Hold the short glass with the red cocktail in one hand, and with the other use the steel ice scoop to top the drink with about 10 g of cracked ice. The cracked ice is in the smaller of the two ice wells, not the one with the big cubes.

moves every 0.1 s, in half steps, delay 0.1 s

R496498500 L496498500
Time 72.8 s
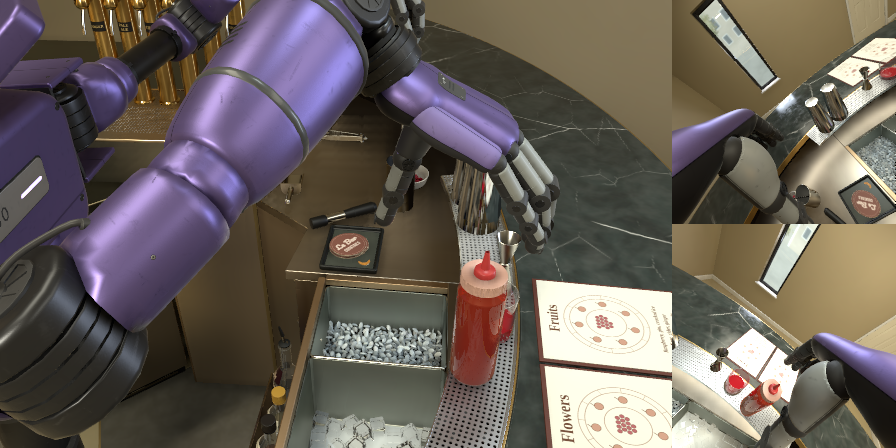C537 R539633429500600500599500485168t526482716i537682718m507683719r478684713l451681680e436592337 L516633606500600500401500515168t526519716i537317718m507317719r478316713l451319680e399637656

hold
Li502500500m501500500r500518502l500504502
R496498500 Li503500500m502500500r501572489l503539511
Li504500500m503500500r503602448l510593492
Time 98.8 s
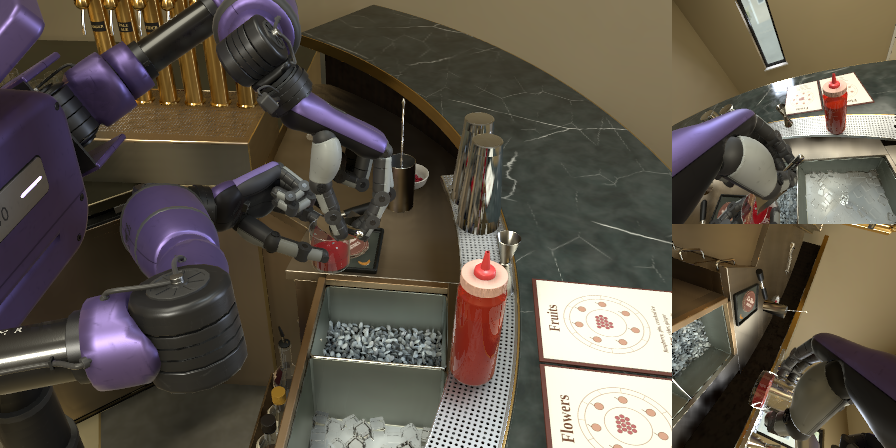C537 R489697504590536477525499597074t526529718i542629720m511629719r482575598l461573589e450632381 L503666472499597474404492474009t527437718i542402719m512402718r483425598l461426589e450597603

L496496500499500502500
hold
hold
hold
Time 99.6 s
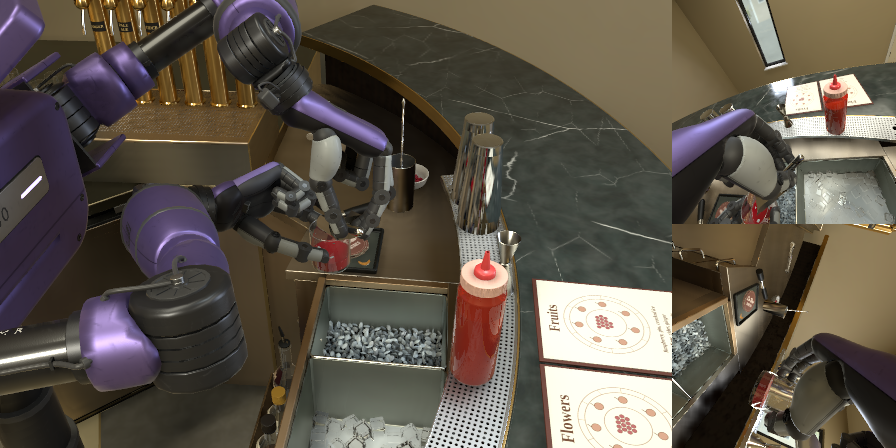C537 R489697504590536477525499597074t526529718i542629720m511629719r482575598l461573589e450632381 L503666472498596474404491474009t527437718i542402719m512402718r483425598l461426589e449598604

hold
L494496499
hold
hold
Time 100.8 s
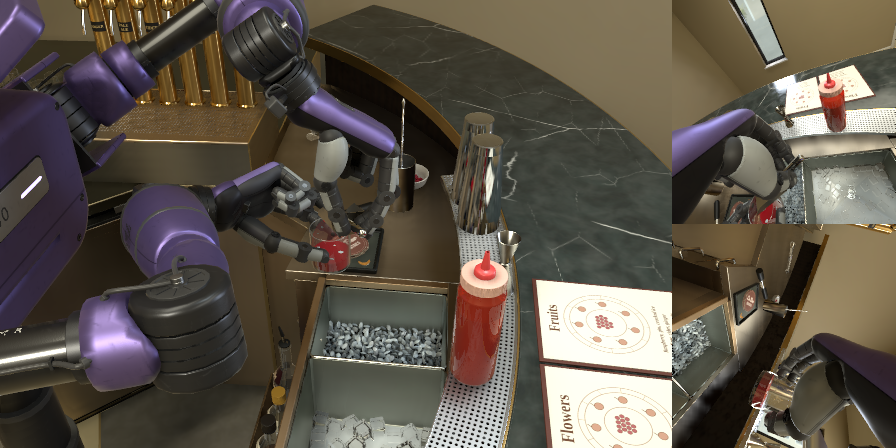C537 R490697503590536477525499597074t526529718i542629720m511629719r482575598l461573589e450632380 L505663470493599489403491476009t527437718i542402719m512402718r483425598l461426589e453591591

R503496484 L522522537511526496500e502528523
R506496478 L527534555505532494500
R509494471 L529538565501534494500
R508494469 L529540565501536494500
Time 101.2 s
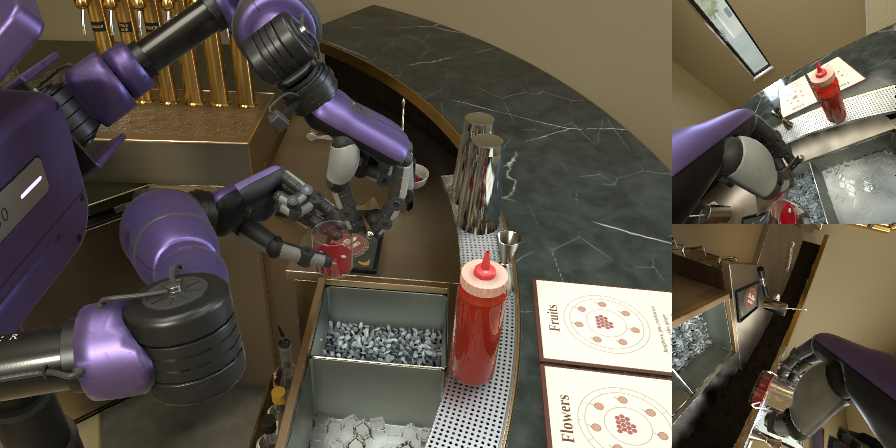C537 R492696498591536477524499597074t526529718i542629720m511629719r482575598l461573589e450631374 L511669480494600498400494498009t527437718i542402719m512402718r483425598l461426589e451597601

R507494466 L527542564501536494500
R507494466e501488456 L527540564501534494500e475562570
R508492469e498484457 L527540564501534494500e474558563
R509492467e498486457 L525542563501534494500e474558559
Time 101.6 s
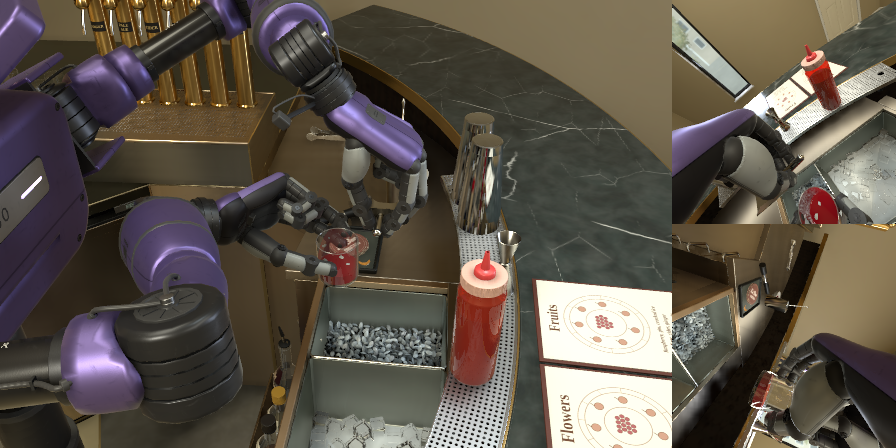C537 R494695491591536478524499597074t526529718i542629720m511629719r482575598l461573589e450627366 L518679493497600503403496526009t527437718i542402719m512402718r483425598l461426589e444609618

R508494464e497486454 L516550559501532494500
R508494464e496484458 L507558554500530496500
R507494466e496488458 L491574551499530497500
R509492467e495486460 L479588550497532496500
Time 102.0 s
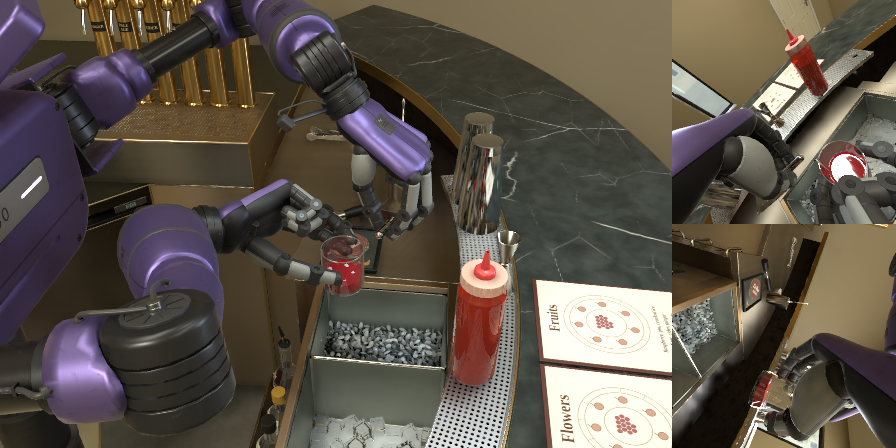C537 R496694483591536478524499597074t526529718i542629720m511629719r482575598l461573589e449623359 L521691505499600505413497549009t527437718i542402719m512402718r483425598l461426589e436620630

R509494467e494484457 L469600547496534498500
R509492467e493482459 L465602545496534498500
R510494465e492482461 L466602544498534499500
R515492465e491484463 L466602544497534501500
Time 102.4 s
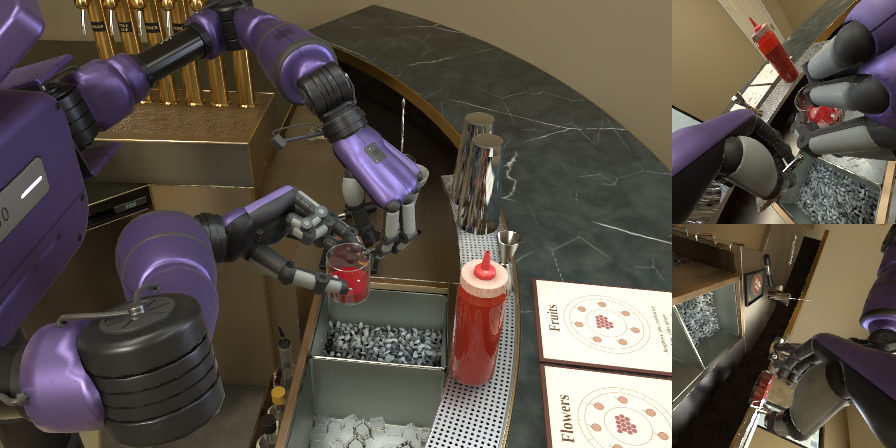C537 R499694476591536478524499597074t526529718i542629720m511629719r482575598l461573589e447617352 L515713514502600505429498571009t527438718i542402719m512402718r483425598l461426589e426632641

R521492470499504502500 L465598541496534503500
R526494473499506502500 L467592537496534503500
R534494476498508499500 L469576527497532501500
R540494477498508499500 L470560517496530503500
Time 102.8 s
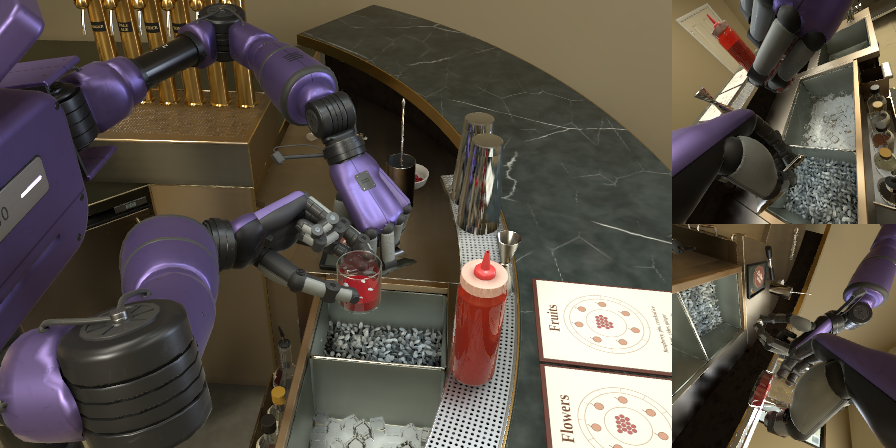C537 R505693470590536475527500596074t526529718i542629720m511629719r482575598l461573589e446615347 L509733521502600504451498587009t527438718i542402719m512402718r483425598l461426589e420640646

R548492479500510500500 L469548510498532504500
R552492483500510500500 L471542506498534504500
R551494487500510500500 L468542502499534506500e534514479
R543494489500508500500 L468542502499534506500
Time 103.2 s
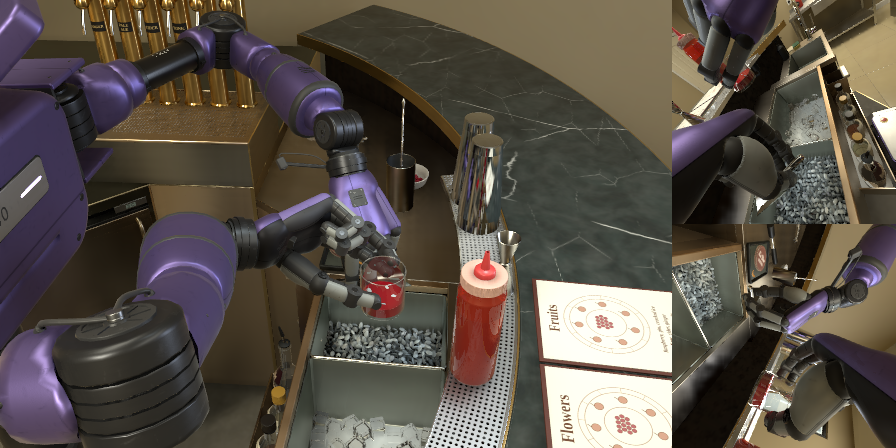C537 R515692465588536468534500594074t526529718i542629720m511629719r482575598l461573589e446614347 L503742522501600502472498596009t527437718i542402719m512402718r483425598l461426589e420644646

R533492491501506498500 L470542503499534506500
R523490493501504498500 L474542503498532508500
R512496497 L483550503500526513500
R509496500501500498500 L496556500501518521500
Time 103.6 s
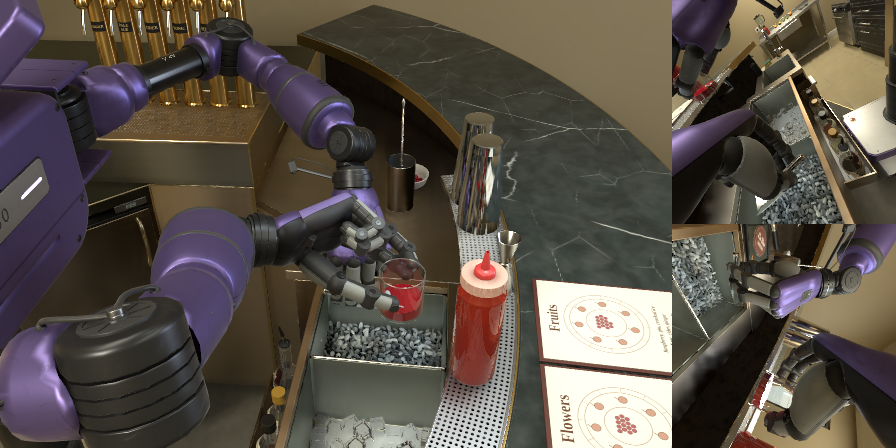C537 R522691463586536464538501592074t526529718i542629720m511629719r482575598l461573589e446614348 L497751523497600501498499600009t527437718i542402719m512402718r483425598l461426589e424648644

L512560497501510527500e585534428
R500498500 L525564499501504529500e591538417
L529564499505500527500e585542414
L525564499505498522500e574546418
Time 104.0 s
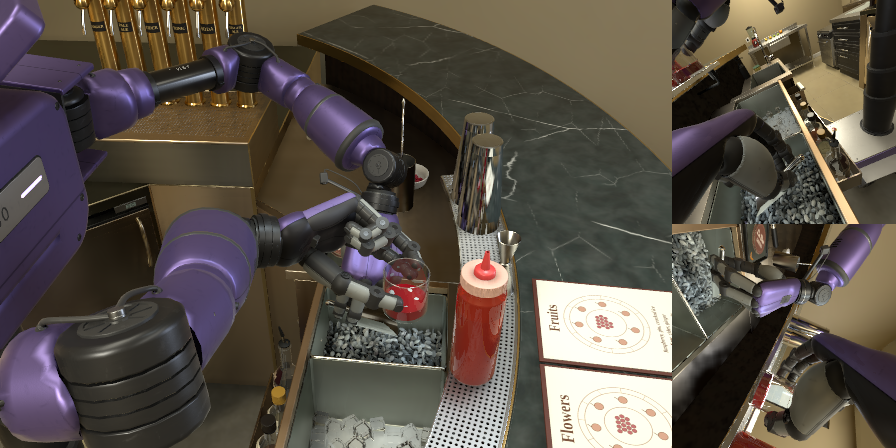C537 R524691463586536464538500592074t526529718i542629720m511629719r482575598l461573589e446614347 L500764523477597501506500600009t527438718i542402719m512402718r483425598l461426589e436654633

L519556498506498512500
L516546499505498503500
L512534499
L513524500
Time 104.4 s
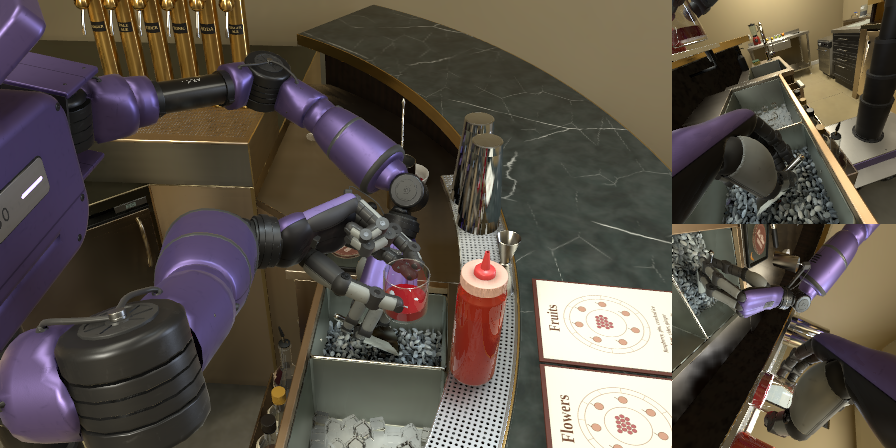C537 R524691463586536464538500592074t526529718i542629720m511629719r482575598l461573589e446614347 L504777522466594503506499600009t527438718i542402719m512402718r483425598l461426589e447663621

L513518500502498492500
L515512501
L513508500501500494500
L513508500501500494500
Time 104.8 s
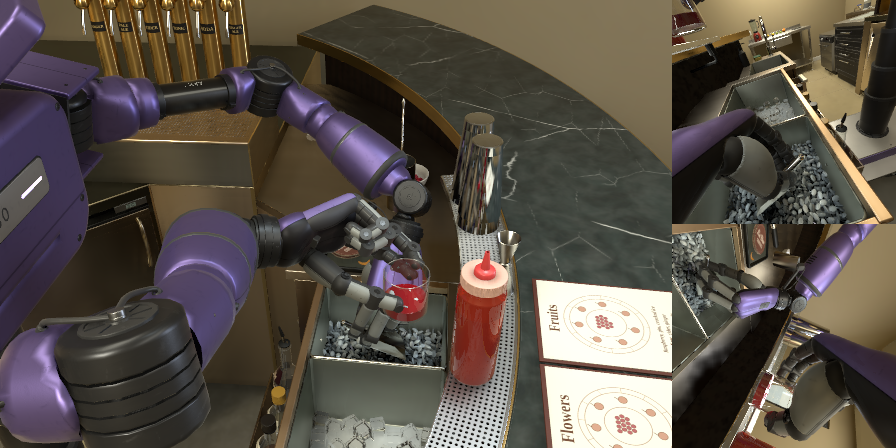C537 R524692463586536464538500592074t526529718i542629720m511629719r482575598l461573589e446614347 L508780522468595503505499600009t527438718i542402719m512402718r483425598l461426589e448664619

L513510500501500494500
L511510501499500493500e520512472
L507510499500500491500
L504510500499500488500
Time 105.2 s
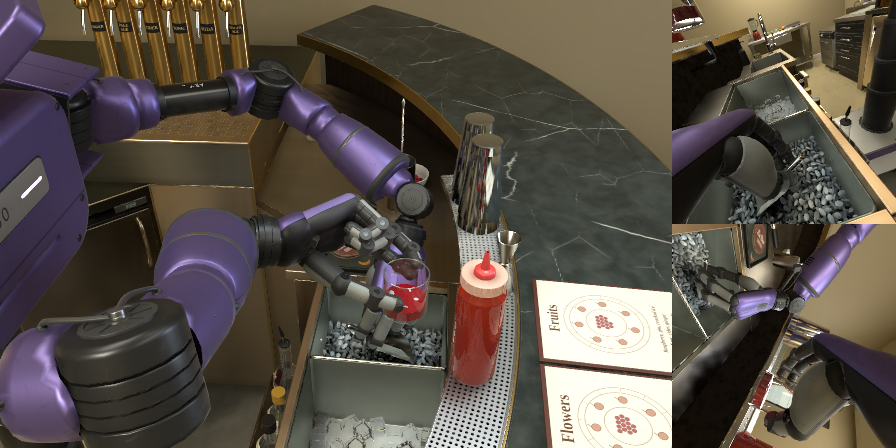C537 R524692463586536464538500592074t526529718i542629720m511629719r482575598l461573589e446614347 L511783522472596503505499600009t527438718i542402719m512402718r483425598l461426589e449665618

L500512500500500487500
L495512502499498484500
L490510502499500484500
L488508501497500483500
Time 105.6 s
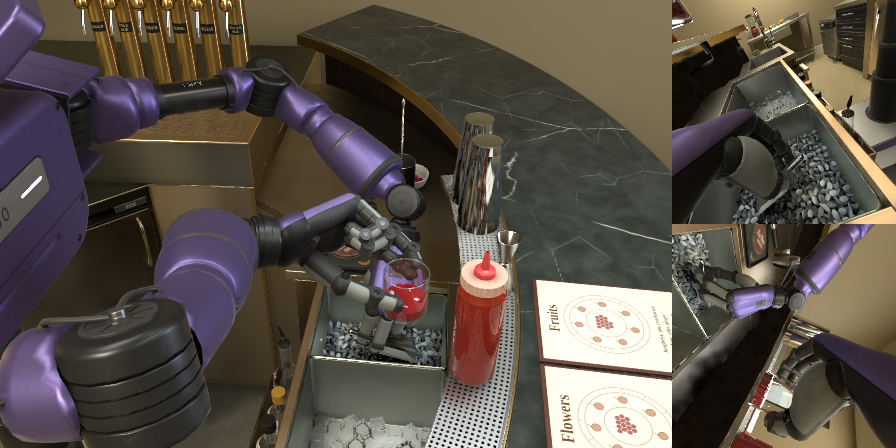C537 R524692463586536464538500592074t526529718i542629720m511629719r482575598l461573589e446614347 L512787522482598503505497600009t527438718i542402719m512402718r483425598l461426589e445664622

L488506501497500483500t502474491i497511496m498518491
L488508503499500484500
L486506502498500486500
L486506502496500485500
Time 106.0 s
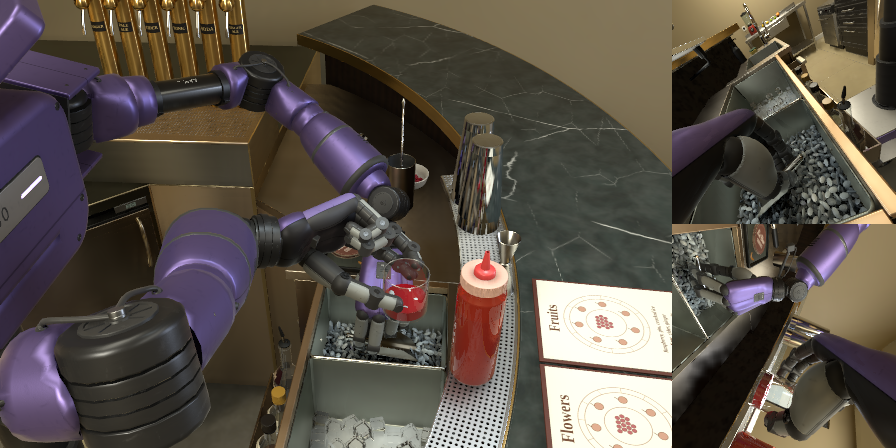C537 R524692463586536464538500592074t526529718i542629720m511629719r482575598l461573589e446614347 L510789522494600503504497600009t527438718i541402719m511403718r483425598l461426589e440664628

L486508502497500483500
L486510502498500481500e492504507
L484510501498502481500
L484510501499502479500
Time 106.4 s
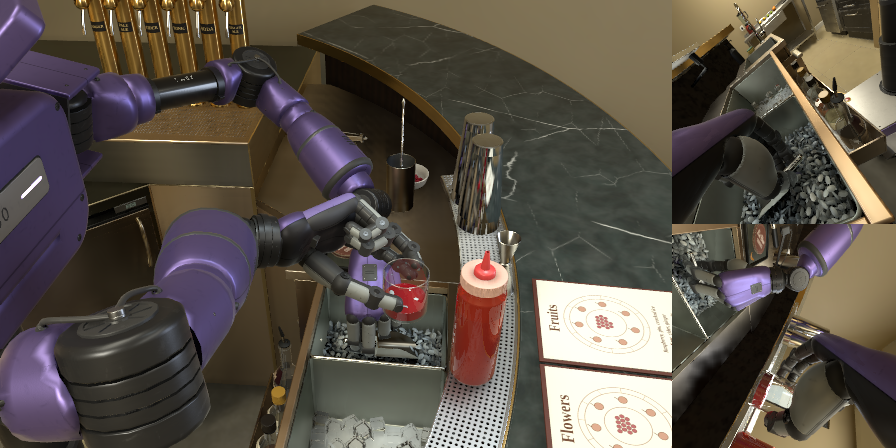C537 R524692463586536464538500592074t526529718i542629720m511629719r482575598l461573589e446614347 L509791522505600502504498600009t527438718i541402719m511403718r483425598l461426589e436663632

L483506503497500479500
L483500503497500479500
L483486503497502479500
L482472500497502479500t500473491m499516491
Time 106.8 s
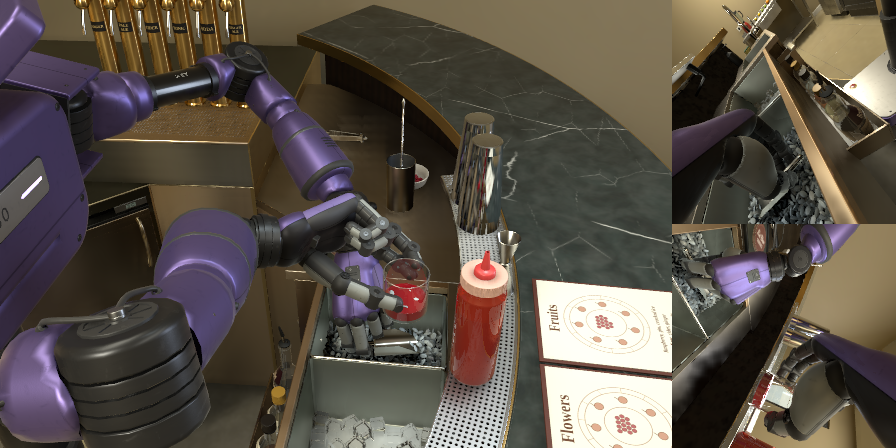C537 R524692463586536464538500592074t526529718i542629720m511629719r482575598l461573589e446614347 L507792523523597501504498600009t528438718i541402719m511403718r483425598l461426589e429661639

L485454499498500481500e489484510
L487444500499502488500
L489438499499502493500
L488442501500502496500
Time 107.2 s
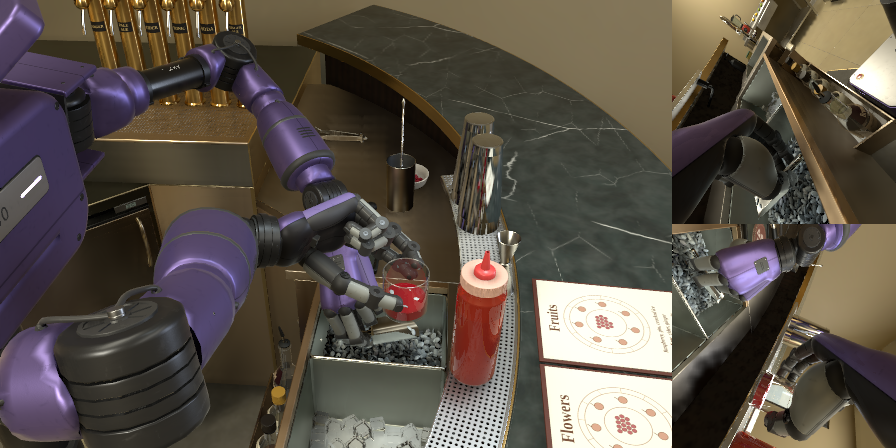C537 R524691463586536464538500592074t526529718i542629720m511629719r482575598l461573589e446614347 L506781522535594500504499600009t528438718i541402719m511403718r483425598l461426589e421656645

L493452501
L494468499500500500500
hold
L498496499
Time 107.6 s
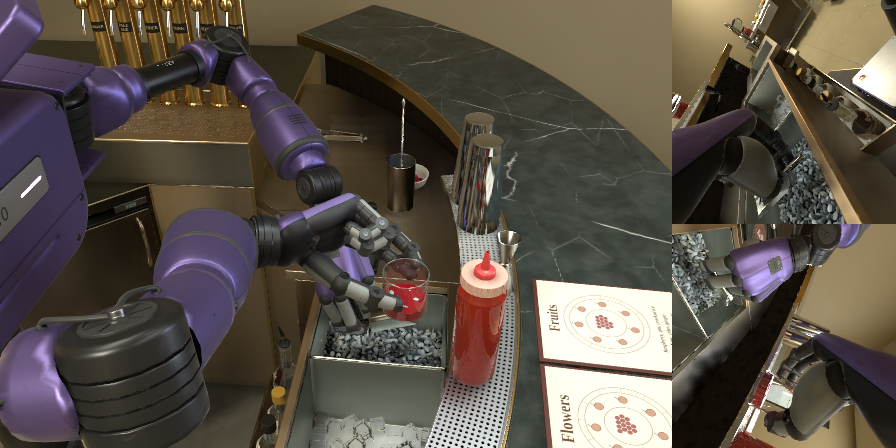C537 R524691463586536464538500592074t526529718i542629720m511629719r482575598l461573589e446614347 L505773522536593499504499600009t528438718i541402719m511403718r483425598l461426589e418654647

hold
hold
hold
hold
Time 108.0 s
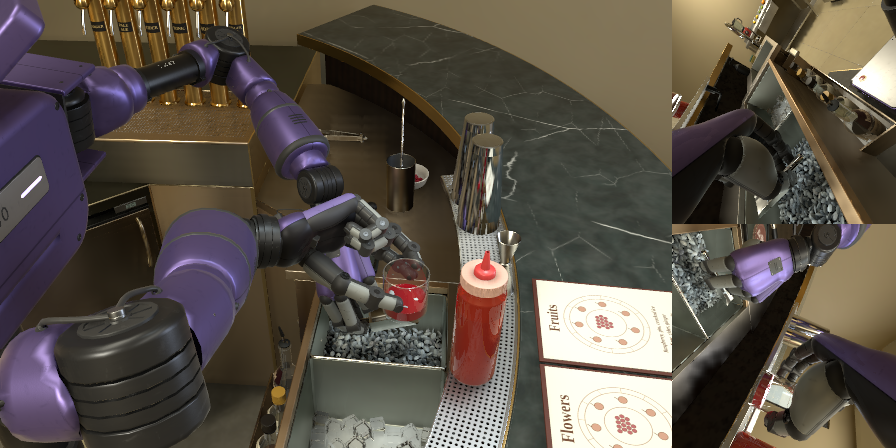C537 R524691463586536464538500592074t526529718i542629720m511629719r482575598l461573589e446614347 L505773522536593499504499600009t528438718i541402719m511403718r483425598l461426589e419654647

hold
L496498500501500498500
hold
Lt499473491i498511496m498515492
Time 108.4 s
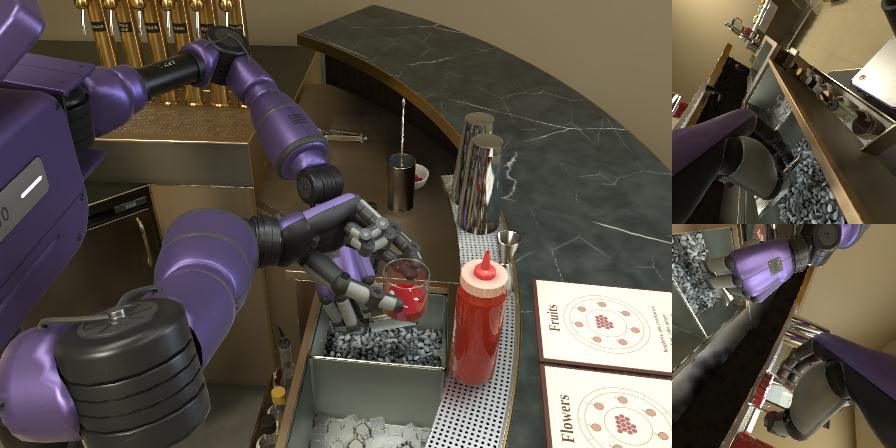C537 R524692463586536464538500592074t526529718i542629720m511629719r482575598l461573589e446614347 L505774522536593500504499600009t528438718i541402719m511403718r483425598l461426589e418654647

hold
hold
L498498499502500505500
L498496499503500512500
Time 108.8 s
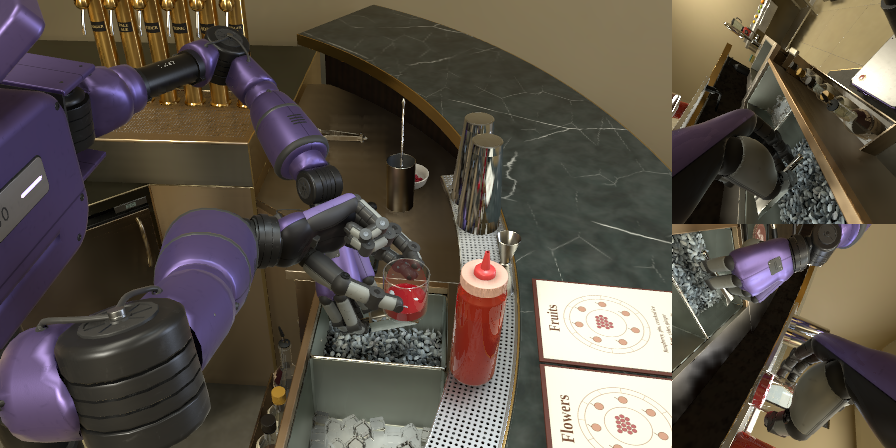C537 R524692463586536464538500592074t526529718i542629720m511629719r482575598l461573589e446614347 L505774523536593500504499600009t527438718i541402719m510403718r483425598l461426589e418654647

L500494500502500523500
L500496500503500530500e564498455
L499496497503500535500
L499496497504500537500
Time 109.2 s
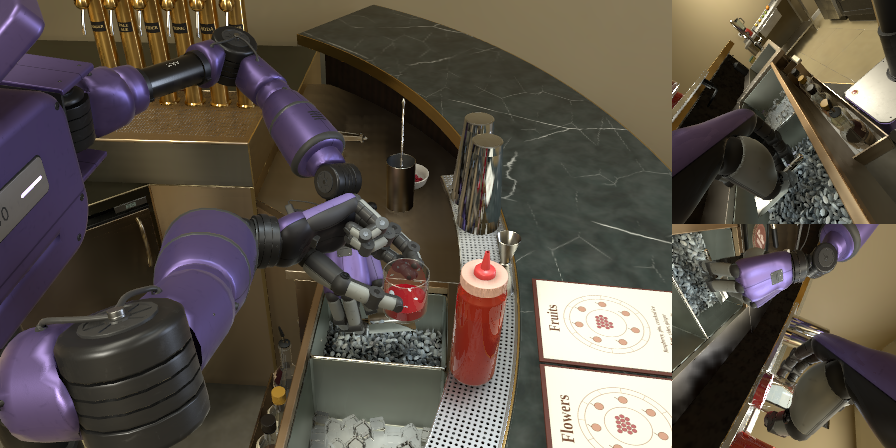C537 R524691463586536464538500592074t526529718i542629720m511629719r482575598l461573589e446614347 L504773522515599501506498600009t527438718i541402719m510403718r483425598l461426589e427654641

Re503520493 L499496497506500538500
L501498498507500537500
L499500497507500537500
L499500497506500534500
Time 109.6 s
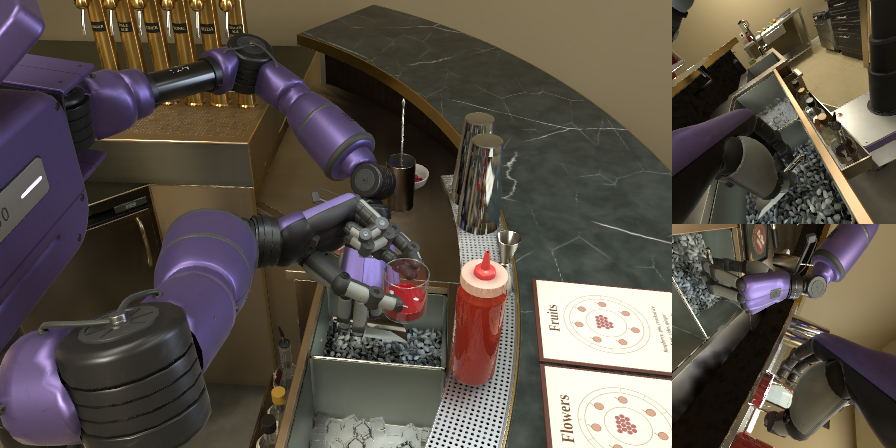C537 R524691463586536464538500592074t526529718i542629720m511629719r482575598l461573589e446615347 L502773522490599503507498600009t527438718i541402719m510403718r483425598l461426589e435655634

L497508496507500528500t498473491e565520429
L497520496506500520500e555522435
L498532499504500511500e544530446
L499538502503498504500e531530459
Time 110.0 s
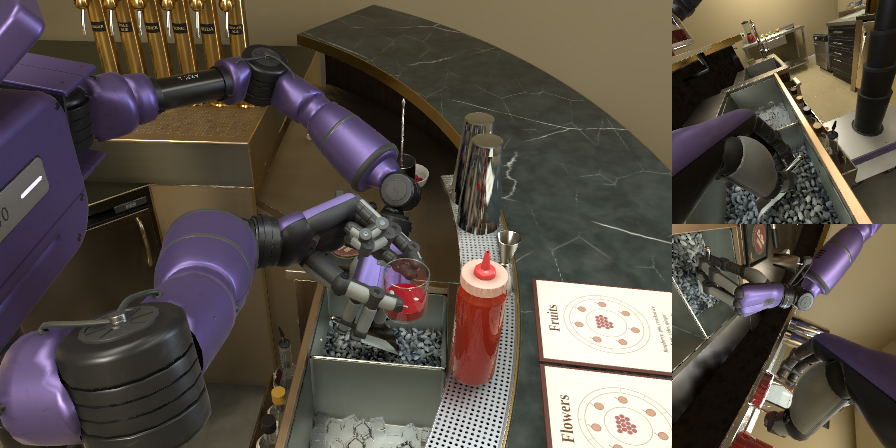C537 R524692463586536464538500592074t526529718i542629720m511629719r482575598l461573589e446615347 L501776522470595505509498600009t527438718i541402719m510403718r483425598l461426589e445659624

L504534502
L510522502
R496496500 L513512500503500495500
L515510501
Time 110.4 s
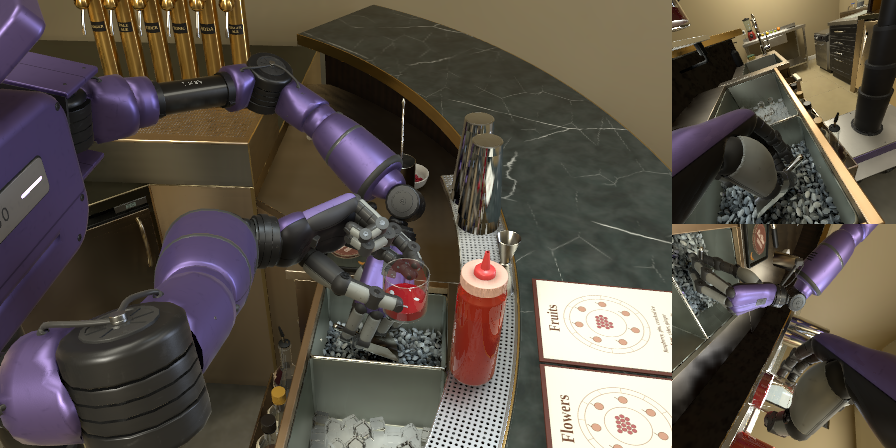C537 R524691463586536464538500592074t526529718i542629720m511629719r482575598l461573589e446615347 L503782522469595505508497600009t527438718i541402719m510403718r483425598l461426589e448663620

L515508501500500496500
L517508501500500496500
L516508503501500494500
L514508502501500494500
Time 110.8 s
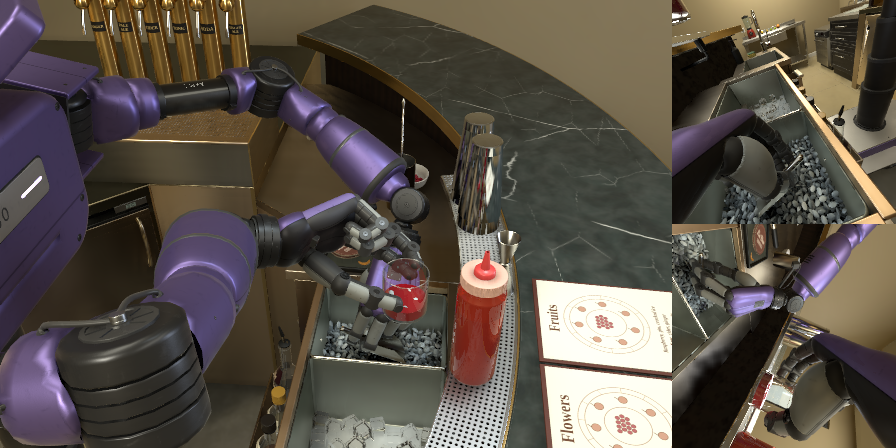C537 R524692463586536464538500592074t526529718i542629720m511629719r482575598l461573589e446615347 L508785522471596506508496600009t527438718i541402719m510403718r483425598l461426589e449664618

L509510500500500491500
L507512499502500487500
L502512501501500485500
L499510502501500485500e502502496
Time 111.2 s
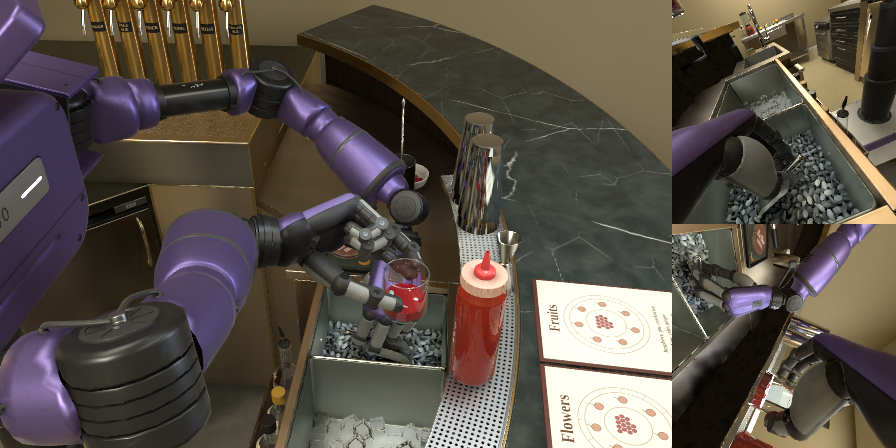C537 R524692463586536464538500592074t526529718i542629720m511629719r482575598l461573589e446615347 L510788522478597507508495600009t527438718i541402719m510403718r483425598l461426589e448665619

L495508502499500484500e500500500
L493504501499500484500e500504500
L490504502499500484500
L489504499499500484500
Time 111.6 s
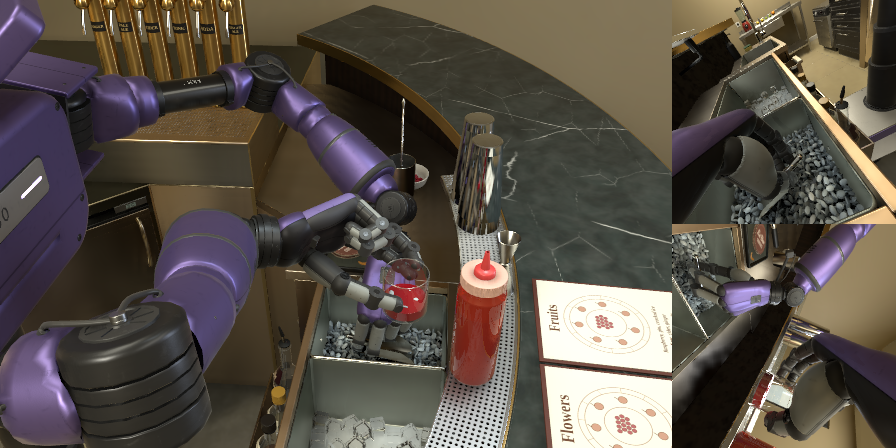C537 R524691463586536464538500592074t526529718i542629720m511629719r482575598l461573589e446615347 L510791522489599507507493600009t526438718i541402719m510403718r483425598l461426589e445662623

L488504501500500482500
L487504500500500482500
L487506500500500482500
Rt501531494m500486496 L487508500498502481500
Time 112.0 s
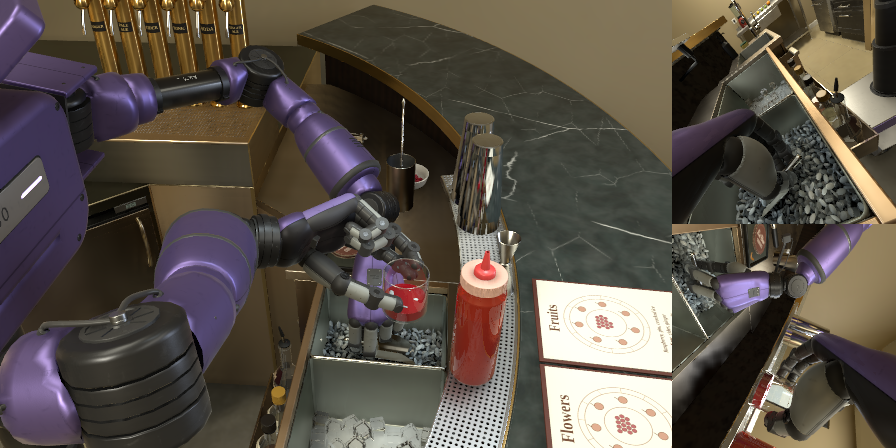C537 R524692463586536464538500592074t526529718i542629720m511629719r482575598l461573589e446615347 L509792522502600508506492599009t526438718i541403719m510403718r483425598l461426589e440660628

L487510500498502481500
L486510502501500480500
L484504501501500480500
L484494501500502478500e496494505
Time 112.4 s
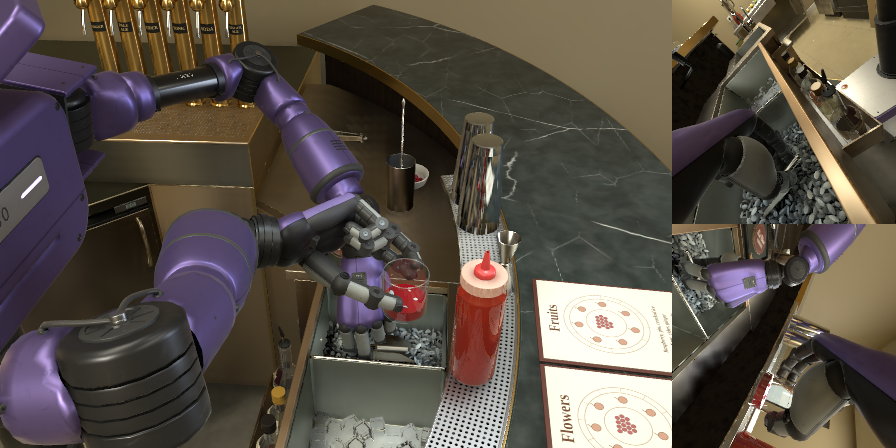C537 R524692463586536464538500592074t526529718i542629720m511629719r482575598l461573589e446615347 L508795522515598509504490599009t526438718i541403719m510403718r483425598l461426589e437660632

L484480501501502479500
L485462499503502479500i499508497m500515493
L486446498508502484500
L486436498513500491500
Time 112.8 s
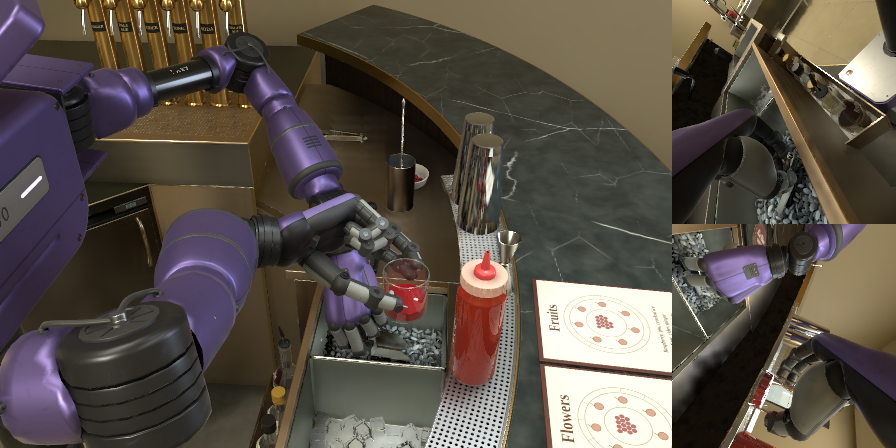C537 R524692463586536464538500592074t526529718i542629720m511629719r482575598l461573589e446615347 L506789522531594510503488599005t525436717i541407718m511402718r483425598l461426589e432656637

L488430497515500496500i499502499m498517491
L490434498514500498500e527468480
L491450500512500499500e529476476
L493466501509500500500t497480493m499519491
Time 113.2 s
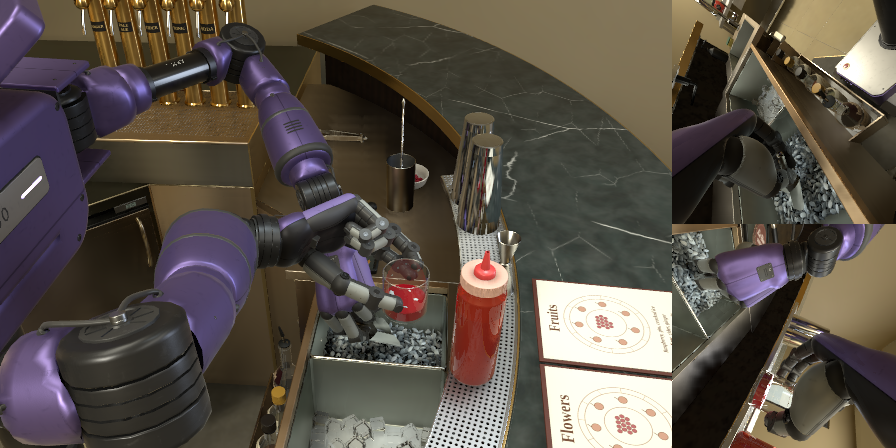C537 R524692463586536464538500592074t526529718i542629720m511629719r482575598l461573589e446615347 L505774522537591519502478598001t528432717i541408717m510401718r483425598l461426589e430649639

L496484500505500503500
hold
hold
L497498501
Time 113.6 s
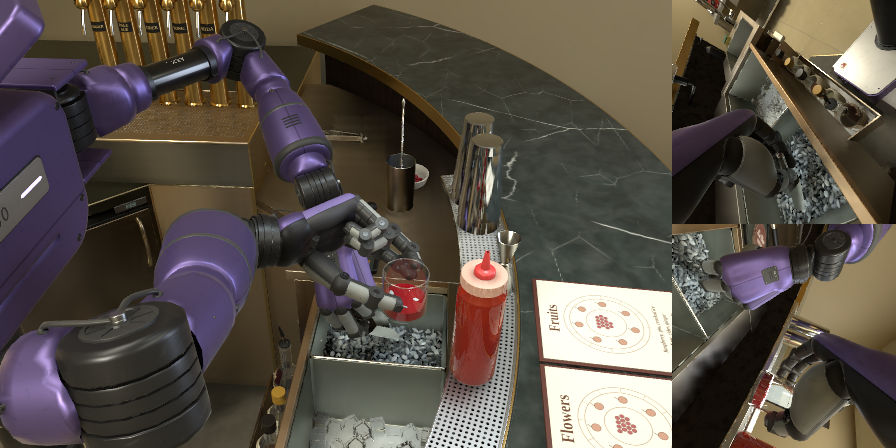C537 R524692463586536464538500592074t526529718i542629720m511629719r482575598l461573589e446615347 L505772523536591522502476597001t528432717i541408717m510401719r483425598l461426589e431648638

Lt495483493i500500501m500517491
L500498500t494487495i500498501m500515492
L504502502497502496500t494489496i500498501m500514493
L512506503495506493500t494490497m499512494
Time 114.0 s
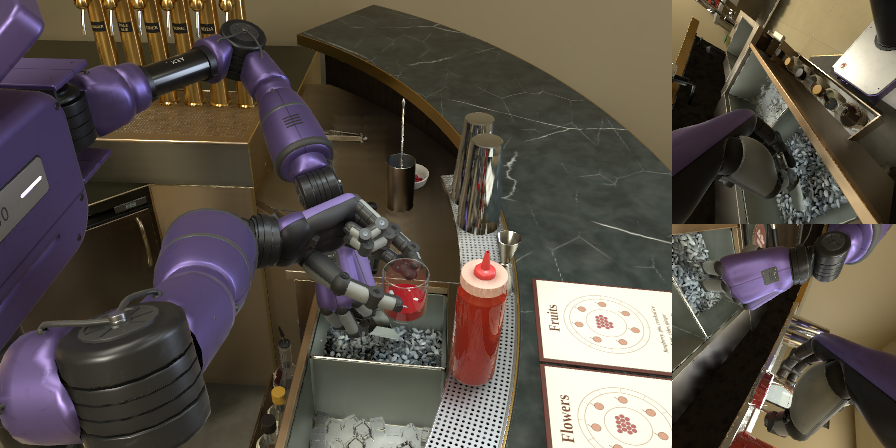C537 R524691463586536464538500592074t526529718i542629720m511629719r482575598l461573589e446615347 L505772523536591521502476597003t528433717i541407718m511401719r483425598l461426589e431648638

L517510506490510489500t496492497i499502499m499511495
L521512508489512486500t496492497m499510495
L523512509489510486500m500509496
L522514506490508489500i501500500
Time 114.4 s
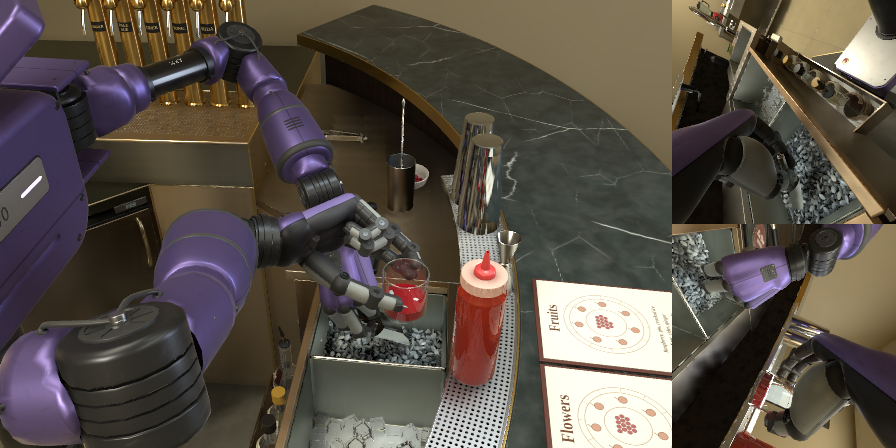C537 R524691463586536464538500592074t526529718i542629720m511629719r482575598l461573589e446615347 L511775523545588512508483598004t527435717i540408717m511402719r483425598l461426589e427651641

L517518506493506492500t497492498i501499500
L509518504t497493498
L502514501496496503500
L495512497498490510500
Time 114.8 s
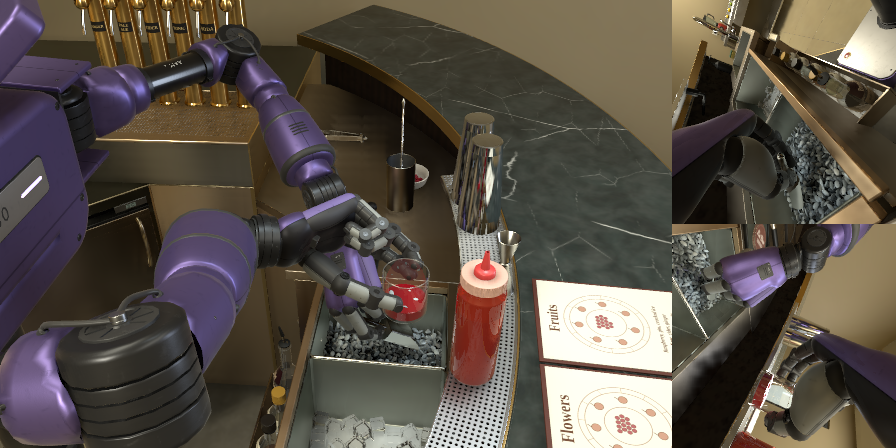C537 R524692463586536464538500592074t526529718i542629720m511629719r482575598l461573589e446615347 L514778524548588507510486599005t527435717i541407717m511402719r483425598l461426589e426652642

L493512497498488514500
L489512495497486516500
L490512493497486516500
L492512494497486516500e536504471
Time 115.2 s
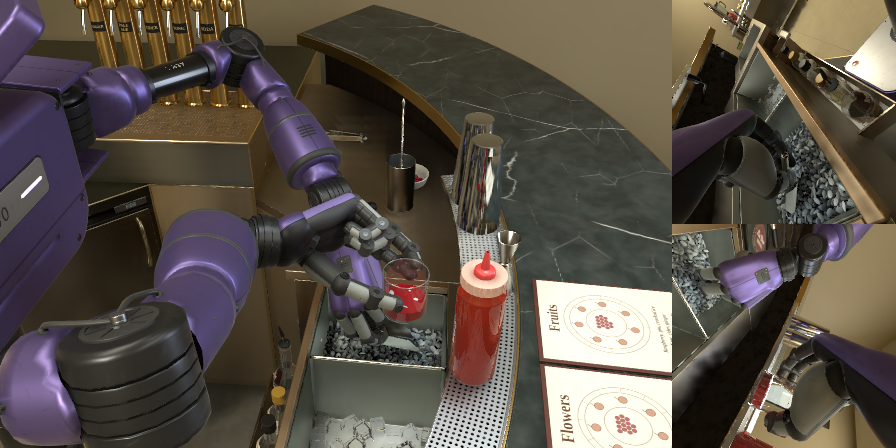C537 R524692463586536464538500592074t526529718i542629720m511629719r482575598l461573589e446615347 L512782523535593509501490599006t526436717i541406717m511402718r483425598l461426589e430653639

L491514496497486516500e537504469
L491514496497486516500
L493514497497486516500
L493514497496484518500
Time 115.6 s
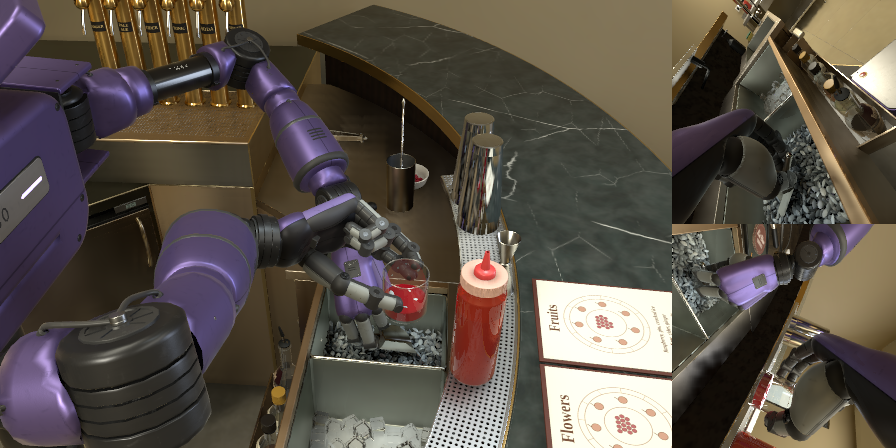C537 R524692463586536464538500592074t526529718i542629720m511629719r482575598l461573589e446615347 L511785522524597509493492599007t525437718i541405718m511402718r483425598l461426589e432653637

L495516497496484518500t500490497m499507497
L495516497496486518500
L496516498497486516500
L496516498498486514500i499504499m500506498
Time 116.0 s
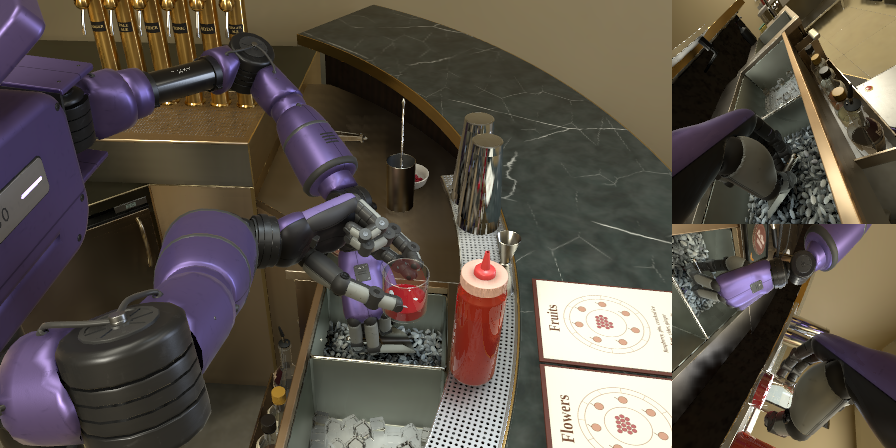C537 R524692463586536464538500592074t526529718i542629720m511629719r482575598l461573589e446615347 L509790521507599508482493598009t524438718i541404718m510403718r483425598l461426589e436656633

L496514498498488514500
L498510499498490510500
L498504499500494504500
Lt502489497
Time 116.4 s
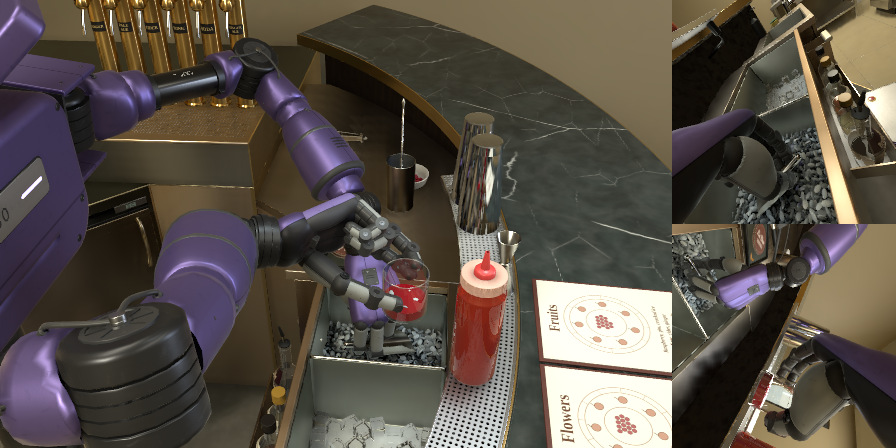C537 R524692463586536464538500592074t526529718i542629720m511629719r482575598l461573589e446615347 L508793521498600507476493597006t525437717i541406718m511402718r483425598l461426589e438658631

L497498501500498500500t502491498
Lt502495499i500499500m500501500
L497498501
Rt502531495 Lt501497499i500501500
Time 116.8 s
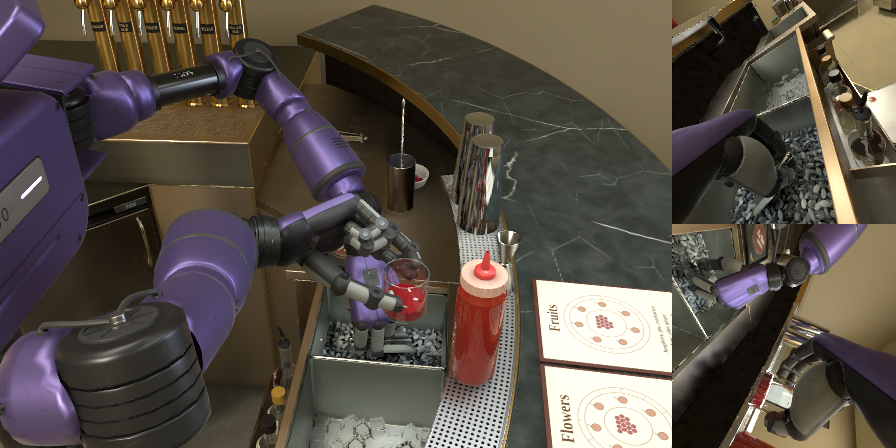C537 R524691463586536464538500592074t526529718i542629720m511629719r482575598l461573589e446615347 L508793521497600507475493597000t527428715i541407717m511407717r483425598l461426589e438658631

hold
Lm500501500
Lt500498499
hold
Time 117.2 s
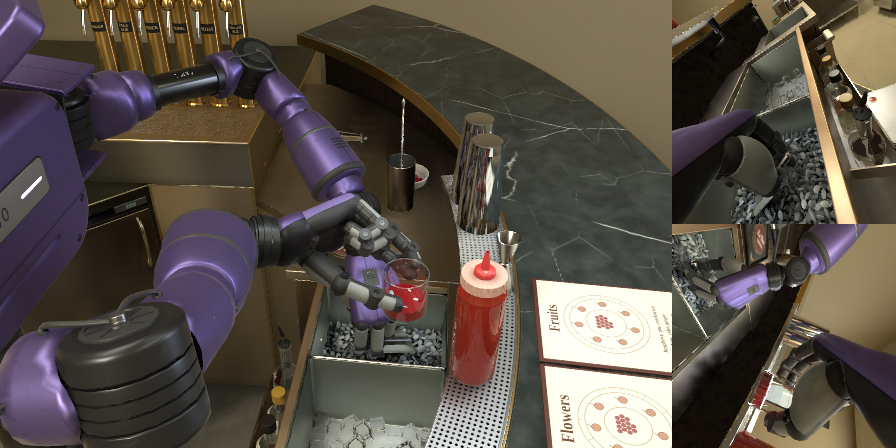C537 R524692463586536464538500592074t527529718i542629720m511629719r482575598l461573589e446615347 L508793521498600507475493597000t527427715i541407718m511407717r483425598l461426589e438658632

hold
Lm500501500
hold
hold
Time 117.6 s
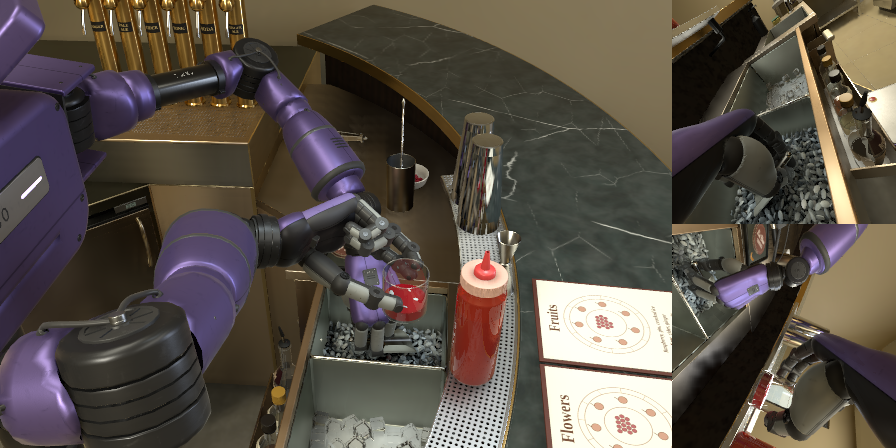C537 R524691463586536464538500592074t527529718i542629720m511629719r482575598l461573589e446615347 L508793521498600507475493597000t527427715i541407718m511407717r483425598l461426589e438658632

hold
hold
hold
hold
